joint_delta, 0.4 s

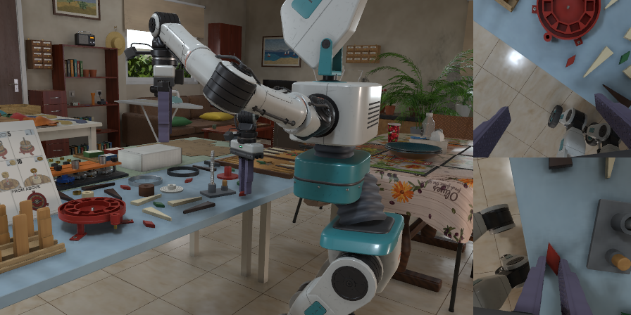R joints 92 13 -97 111 89 -83 35, 337 8 31, 0 0 -100, 89 -45 0, 19. L joints 145 74 -115 102 -70 115 -117, 360 420 272, 0 0 -100, 56 -83 0, 128. Torso joints 294. Base. Camera -293 1272 427, 46 -87 -20, -88 -47 3

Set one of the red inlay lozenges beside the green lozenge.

R563582562548584445416490 L502496502495503503500500 T496
